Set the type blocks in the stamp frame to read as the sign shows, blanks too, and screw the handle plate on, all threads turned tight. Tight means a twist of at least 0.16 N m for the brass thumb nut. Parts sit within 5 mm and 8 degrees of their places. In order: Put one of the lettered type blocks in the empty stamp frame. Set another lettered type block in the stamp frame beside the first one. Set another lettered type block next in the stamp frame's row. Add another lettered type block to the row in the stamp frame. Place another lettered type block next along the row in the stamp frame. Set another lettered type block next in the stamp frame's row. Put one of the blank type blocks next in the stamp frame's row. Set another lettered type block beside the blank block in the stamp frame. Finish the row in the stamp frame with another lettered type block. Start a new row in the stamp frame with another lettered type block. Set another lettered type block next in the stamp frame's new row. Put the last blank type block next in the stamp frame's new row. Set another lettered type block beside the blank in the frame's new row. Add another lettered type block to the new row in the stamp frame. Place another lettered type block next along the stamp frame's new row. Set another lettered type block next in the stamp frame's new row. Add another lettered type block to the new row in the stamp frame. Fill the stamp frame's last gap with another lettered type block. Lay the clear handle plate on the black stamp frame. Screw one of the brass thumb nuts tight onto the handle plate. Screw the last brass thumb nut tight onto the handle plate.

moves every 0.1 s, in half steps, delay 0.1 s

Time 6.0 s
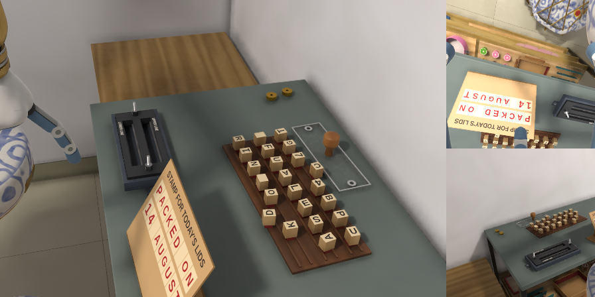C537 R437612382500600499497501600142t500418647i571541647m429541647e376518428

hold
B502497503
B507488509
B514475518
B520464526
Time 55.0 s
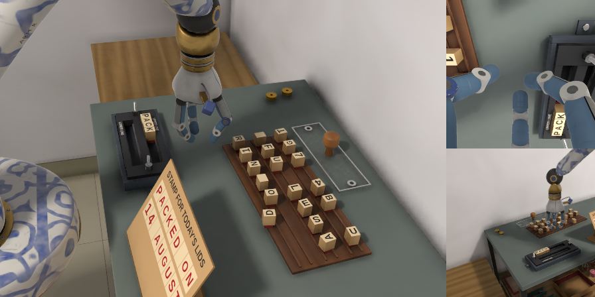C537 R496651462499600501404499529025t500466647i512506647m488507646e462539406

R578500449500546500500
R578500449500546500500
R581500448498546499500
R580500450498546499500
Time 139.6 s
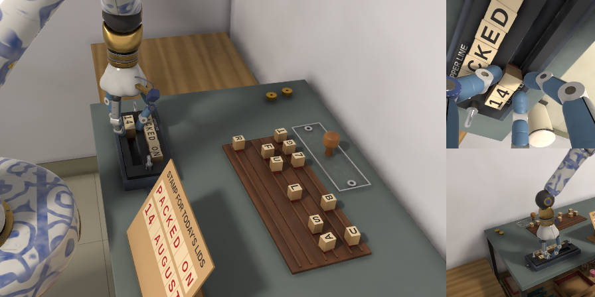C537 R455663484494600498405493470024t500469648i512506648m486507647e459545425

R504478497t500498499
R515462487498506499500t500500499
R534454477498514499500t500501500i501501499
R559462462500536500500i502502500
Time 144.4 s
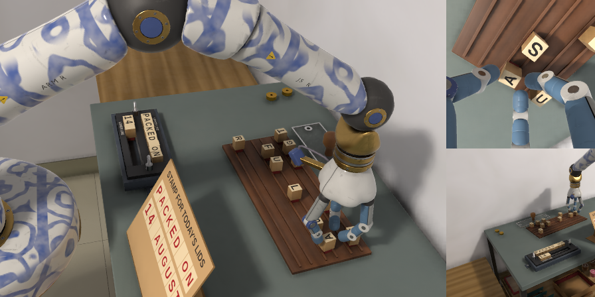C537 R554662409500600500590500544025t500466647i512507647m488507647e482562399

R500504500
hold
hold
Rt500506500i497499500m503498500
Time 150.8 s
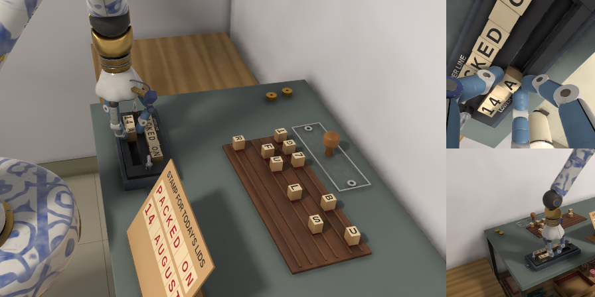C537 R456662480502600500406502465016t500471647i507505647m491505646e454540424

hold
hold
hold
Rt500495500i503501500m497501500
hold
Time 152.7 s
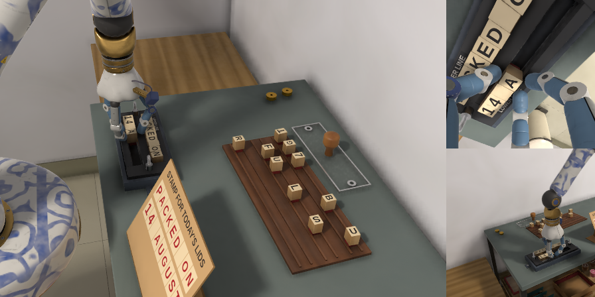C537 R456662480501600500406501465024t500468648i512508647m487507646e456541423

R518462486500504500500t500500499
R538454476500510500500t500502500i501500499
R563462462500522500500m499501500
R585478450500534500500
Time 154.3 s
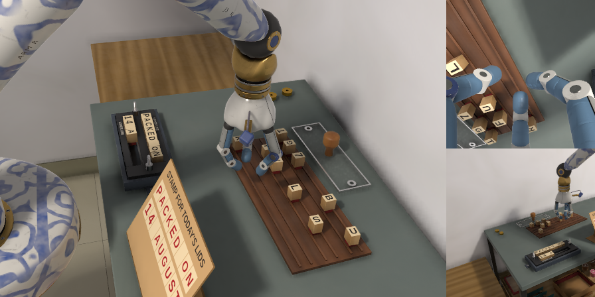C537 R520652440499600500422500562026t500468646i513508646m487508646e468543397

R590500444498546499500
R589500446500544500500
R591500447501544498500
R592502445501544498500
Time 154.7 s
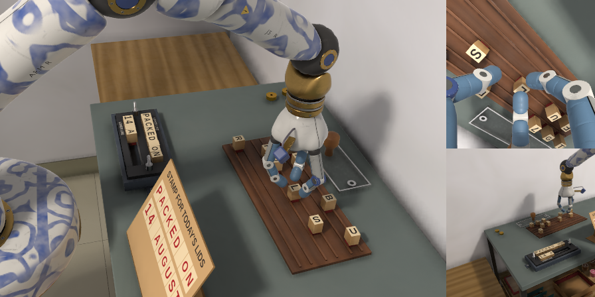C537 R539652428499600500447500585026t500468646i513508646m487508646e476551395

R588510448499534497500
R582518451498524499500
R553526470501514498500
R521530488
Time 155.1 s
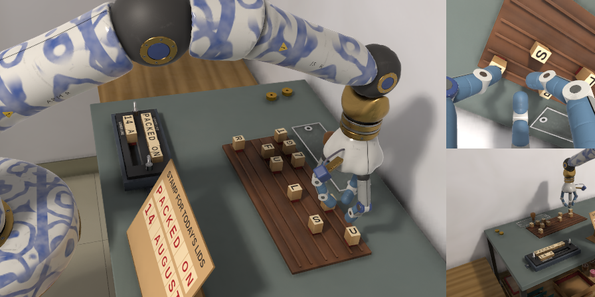C537 R557653417499600500470500595026t500468646i513508646m487508646e485566394

R506518496499500497500
hold
R499502502
hold
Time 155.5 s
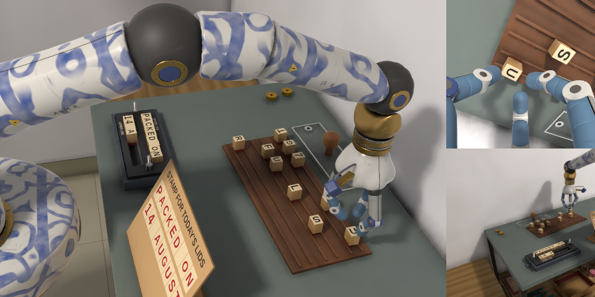C537 R562658414500600500474500596026t500468646i513508646m487508646e487570394

hold
hold
Rt500498500i498499500m502499500
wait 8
R498508499
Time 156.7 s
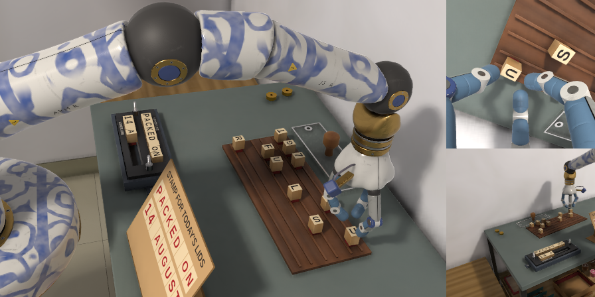C537 R561658415500600500474500596024t500466646i511507646m488507646e487570394

R498518499
R501520498
R500516500
R500512500
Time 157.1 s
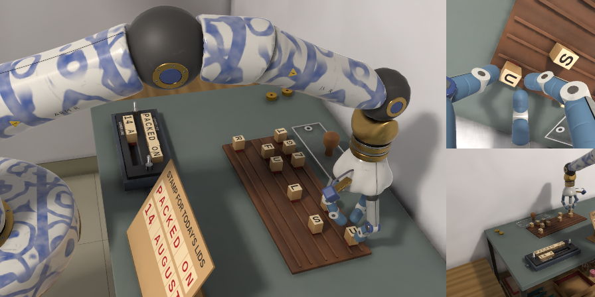C537 R561660414500600500474500596024t500466646i511507646m488507646e487571394

R500508500
hold
hold
hold
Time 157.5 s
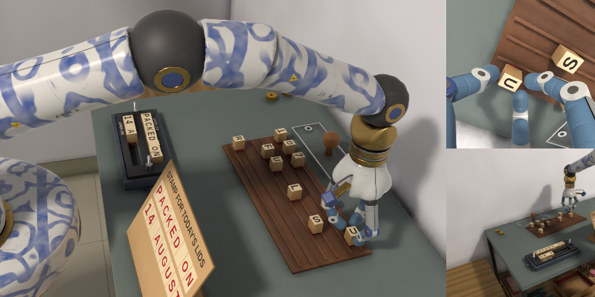C537 R561663414500600500474500596024t500466646i511507646m488507646e488572394

Rt500505500i497498500m503499500
hold
hold
Rt500503500i497498500m501499500
Rt500504500m501499500
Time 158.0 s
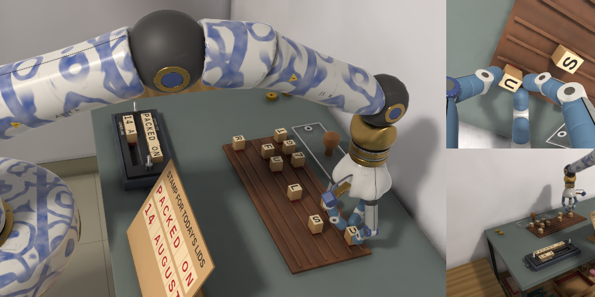C537 R561663414500600500474500596019t500470646i509506647m491506647e488572394

hold
Rt500505500i498498500m501498500
Ri498497499
Rt500506499i497496499m502497500
Rt500505498i496494497m503496499
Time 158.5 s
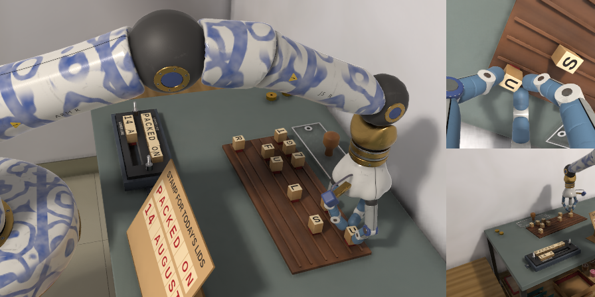C537 R561663414500600500474500596017t500471647i508506648m491506647e488572394

hold
hold
R500490500
R500474500
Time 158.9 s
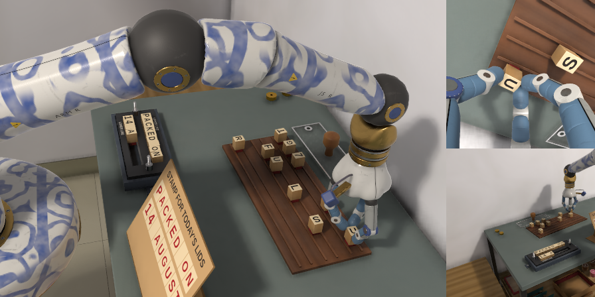C537 R561663414500600500474500596015t500471647i508505647m492505647e488572394

R492450503
R479434510500504500500
R450440529501516503500
R421456548501528503500
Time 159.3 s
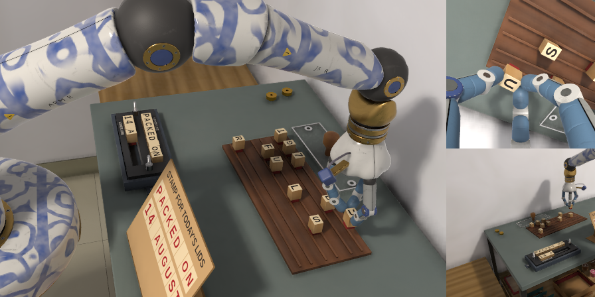C537 R559653416500600500475500597015t500471647i508505647m492505647e485565394

R408474555502538501500
R409488553504544502500
R409496553505546503500
R409498553504546502500
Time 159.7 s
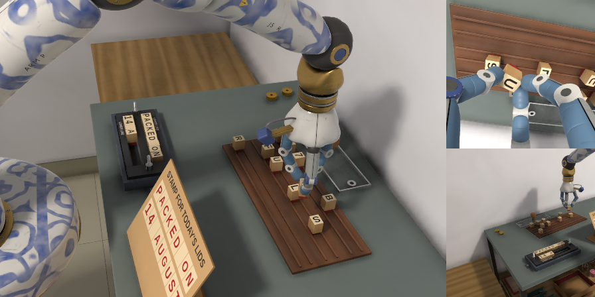C537 R539647428501600503506497600015t500471647i508505647m492505647e473548397

R410500552504544502500
R412500552504544502500
R411500554504546500500
R409500553503546499500
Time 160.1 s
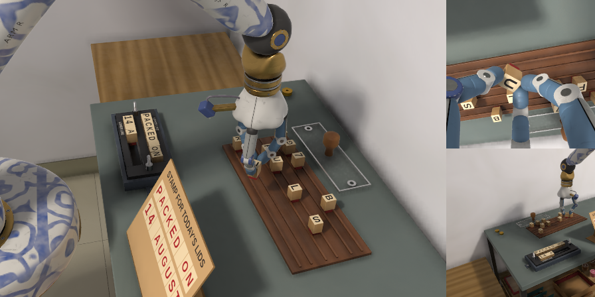C537 R519647441502600505539494592015t500471647i508505647m492505647e462538403

R410500552503546499500
R411498554503544499500
R411498554503544499500
R412500552503546499500
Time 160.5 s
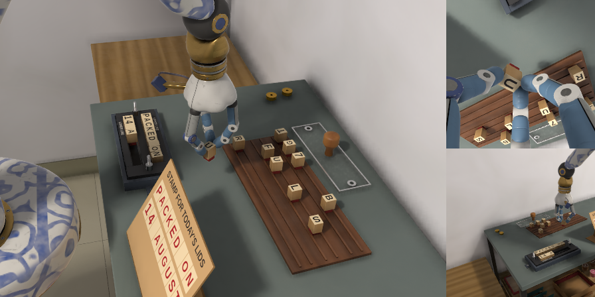C537 R499646453507600507568491573015t500471647i508505647m492505647e449531409

R412500552503546499500
R409500553504546497500
R409502553502544496500
R411506554501542498500
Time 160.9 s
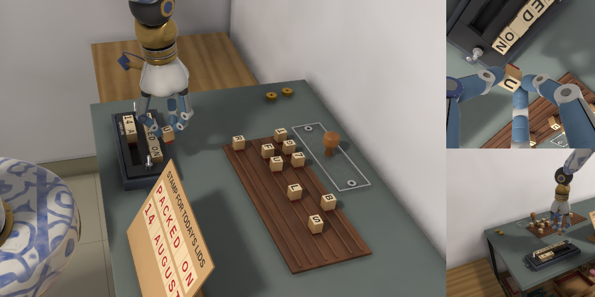C537 R482647463510599506586488549015t500471647i508505647m492505647e437527416

R421524548501532498500
R434540539500520500500
R463540522
R488532507500502500500
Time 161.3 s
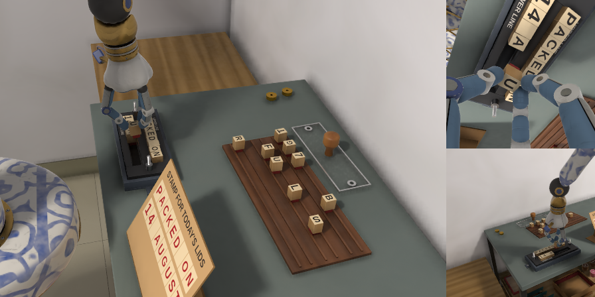C537 R463653475513599504596486526015t500471647i508505647m492505647e429529425

R500518500
hold
hold
hold
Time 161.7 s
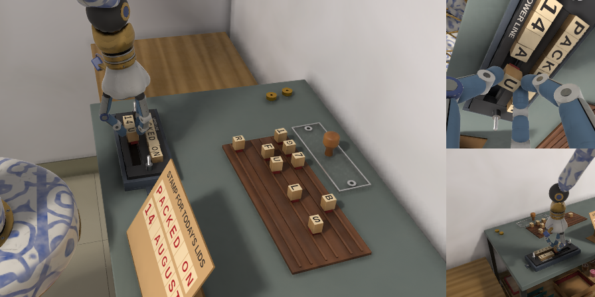C537 R463656475513599504596486526015t500471647i508505647m492505647e429530429

R499502502500498500500
R498506504499494497500
R497508505498492495500
R497508505495494496500
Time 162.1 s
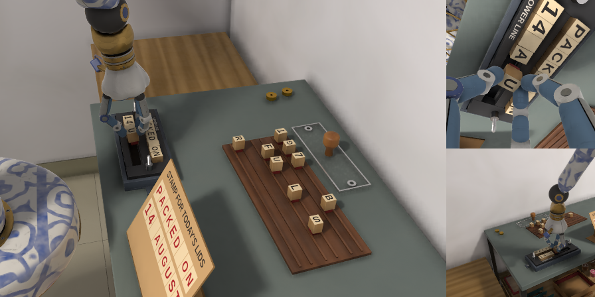C537 R463657476514599504595486528015t500471647i508505647m492505647e429531429

R498508504496496498500
R499508502
hold
R500502500
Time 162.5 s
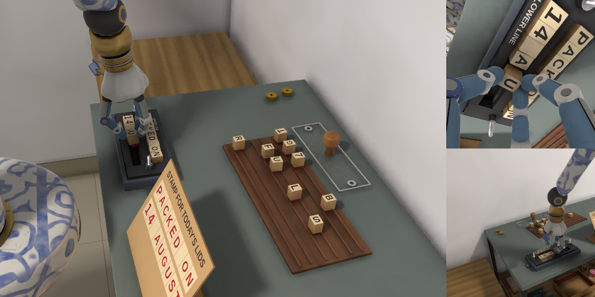C537 R463659476516599502594484531015t500471647i508505647m492505647e428532432

R498502499
R498504499
R502506501498500508500
R505506503497500516500
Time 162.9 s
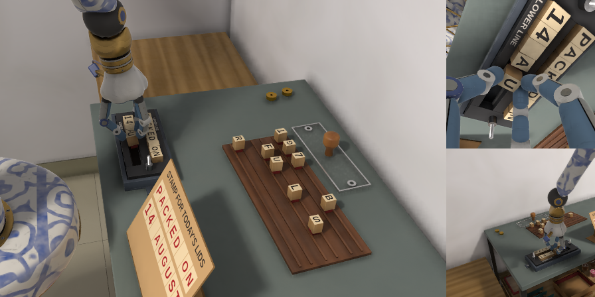C537 R462659476516599502594484531015t500471647i508505647m492505647e428532432

R507508504496500518500
R505508504497500516500
R502504505
R500504504
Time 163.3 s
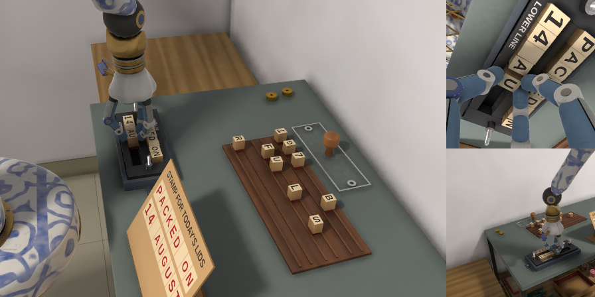C537 R463661477503600499595497531015t500471647i508505647m492505647e436535432

R497504505
R497504505
hold
R500500500
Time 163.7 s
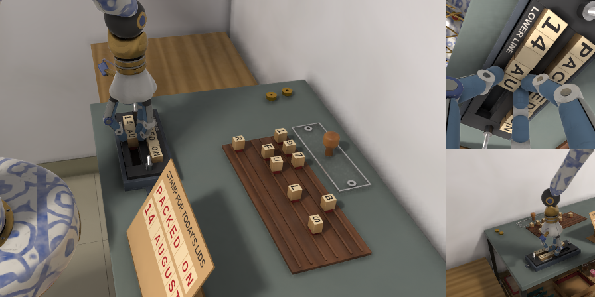C537 R463662478503600499595497531015t500471647i508505647m492505647e437536433

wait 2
Rt500495500i503502500m497502500
Rt500496499
hold
Rt500495499
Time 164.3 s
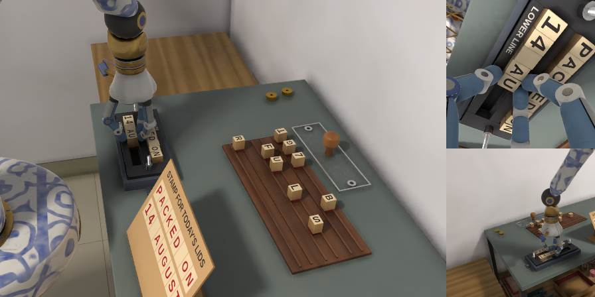C537 R463662478503600499595497531020t500468647i509506647m491505647e437536433

Rt500496500m500500499
Rt500498500i500499499
hold
hold
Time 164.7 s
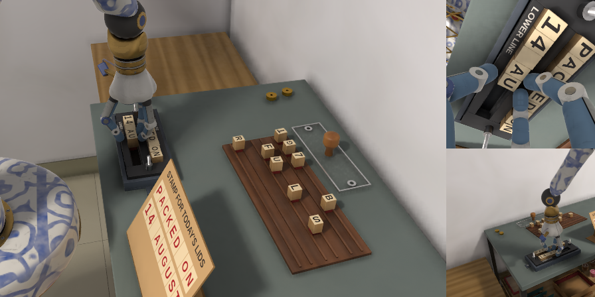C537 R463662478503600499595497531024t500464646i510506647m490506647e437536433

hold
hold
R500488500
R504476500
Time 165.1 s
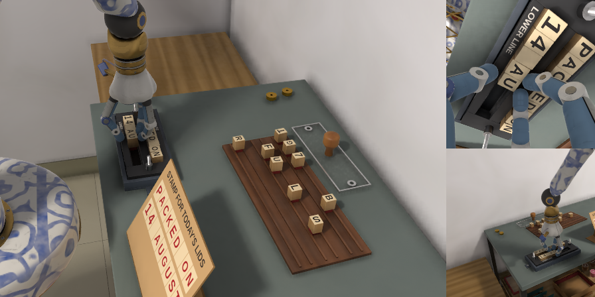C537 R463662478503600499595497531023t500464646i510506646m490506646e437536433

R521462499
R543454499499500502500
R577462498
R604478497
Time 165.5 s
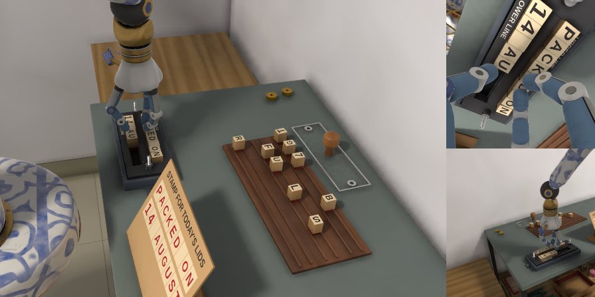C537 R468655478503600499595498531023t500464646i510505646m490506646e437534429

R617490497501498503500
R620496496
R623500496
R620500496
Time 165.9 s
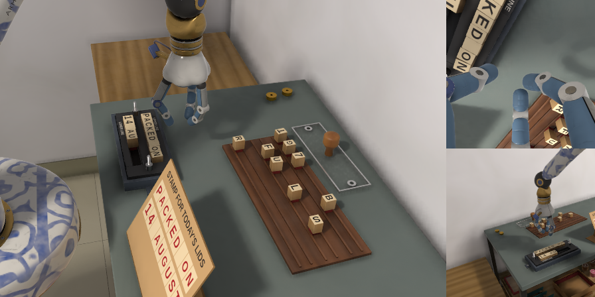C537 R492651477501600499595500532023t500464646i510505646m490506646e449540429

R618500496503500499500
R618500496
R620500496502500501500
R617504497
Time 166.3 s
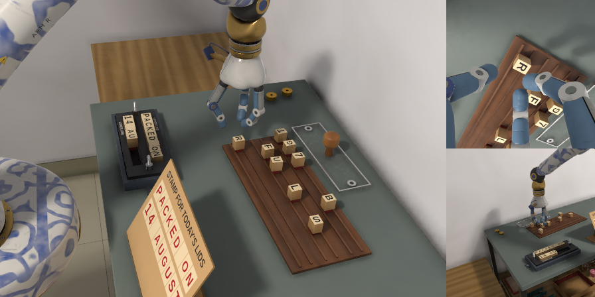C537 R519651476500600499595500532023t500464646i510505646m490506646e463552429

R606512498
R589522499
R555528501
R521528502
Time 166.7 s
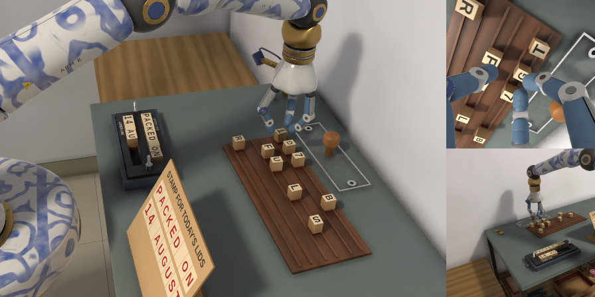C537 R540653475499600499595501532023t500464646i510505646m490506646e476574431

R504514502
hold
hold
hold
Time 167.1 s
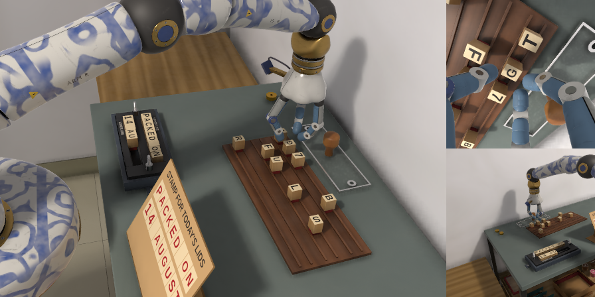C537 R545658475500600500595500532023t500464646i510505646m490506646e478579432

R500500500
hold
R500504500
R501514503
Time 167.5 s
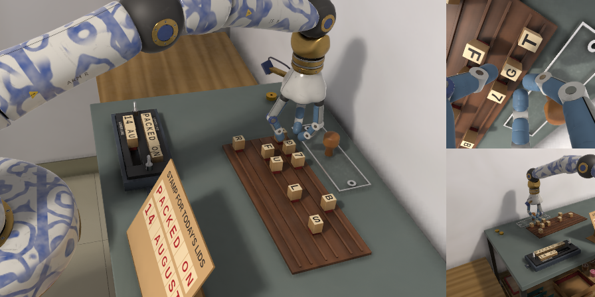C537 R545658475500600500595500532023t500464646i510505646m490506646e478579431

R501518503
R500518500
R498514499
R498510499
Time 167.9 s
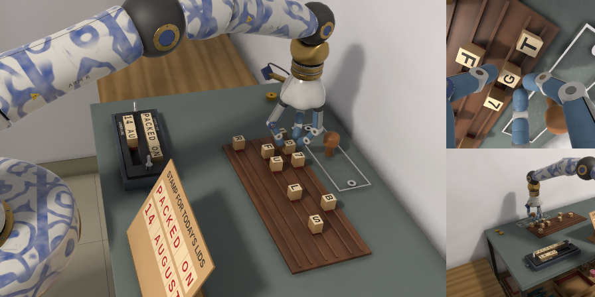C537 R545661475500600500595500532023t500464646i510505646m490506646e478581432

R498506499
hold
R500500500
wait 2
Rt500505500i497499500m502499500
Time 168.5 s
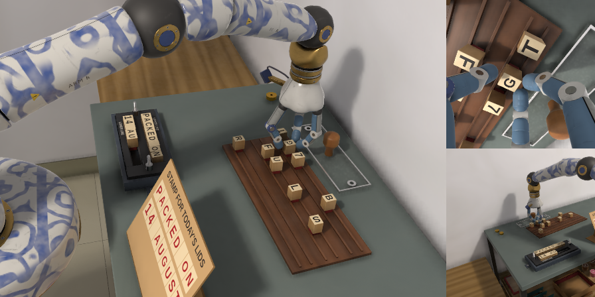C537 R544663475500600500595500532023t500464646i510505646m490506646e478581432

hold
hold
Rt500504500
Rt500505500i499499500
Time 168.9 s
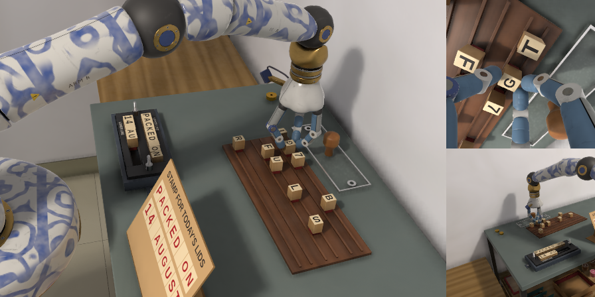C537 R544663475500600500595500532018t500468646i508505646m491505646e478581432

hold
Rt500505500i498498500
Rt500505500i498497500m500498501
Rt500506499i498496499
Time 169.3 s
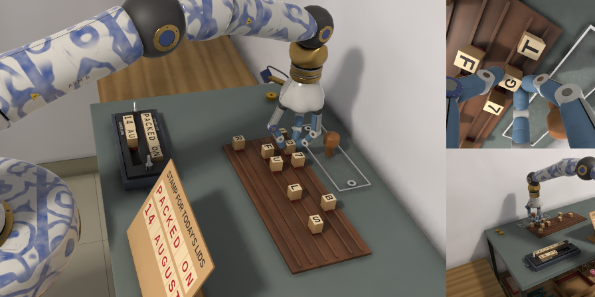C537 R544663475500600500595500532016t500471647i507505647m491506647e478581432

Rt500506498i498495499m500497500
Rt500505498i499494498m500496499
Rt500503498
R500498500
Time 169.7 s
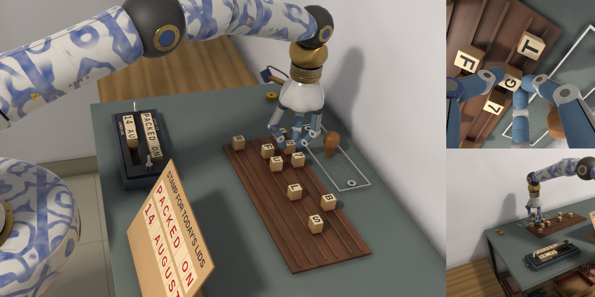C537 R544663475500600500595500532015t500471647i507504647m491505647e478581432

R500490500
R498476499
R492452498502498501500
R480434499502492501500
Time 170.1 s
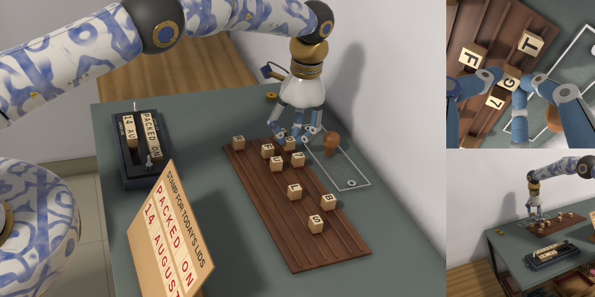C537 R544659475500600500595500532016t500470647i507503647m491504647e478580432

R454442498499470502500
R431458495497444501500
R427474495498430504500
R429484494498424504500
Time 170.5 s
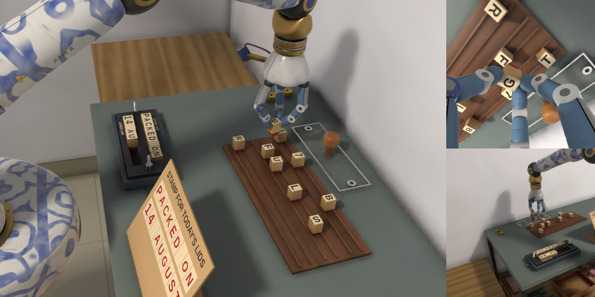C537 R533648475500600500581501559016t500470647i507503647m491504647e472563429

R433494496496424503500
R431496495496424503500
R431498495496424503500
R431500495496424503500
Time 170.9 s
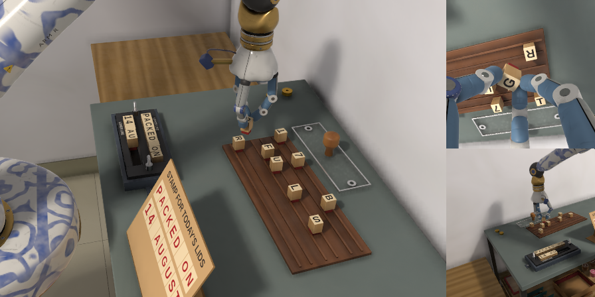C537 R520647474499600497542503591016t500470647i507503647m491504647e466551425

R431500495496424503500
R433498496496426500500
R431498495496424500500
R431500495497424501500
